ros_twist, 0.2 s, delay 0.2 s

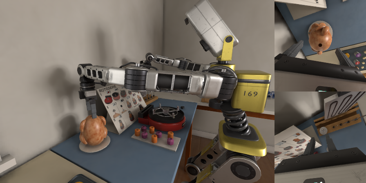R 609 -226 252, 36 -7 -93, -22 -98 -1, 36. L 586 364 183, 0 0 -100, -88 47 0, 110. Base. Camera 63 768 435, 51 -83 -24, -86 -51 -3

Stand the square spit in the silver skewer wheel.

right_twist: {linear: {x: 0.021, y: -0.014, z: -0.004}, angular: {x: 0.01, y: -0.04, z: 0.07}}
right_gripper: {position: 0.036}
left_twist: {linear: {x: 0.000, y: 0.000, z: 0.000}, angular: {x: 0.00, y: 0.00, z: 0.00}}
left_gripper: {position: 0.110}
cmd_vel: {linear: {x: 0.000, y: 0.000}, angular: {z: 0.00}}
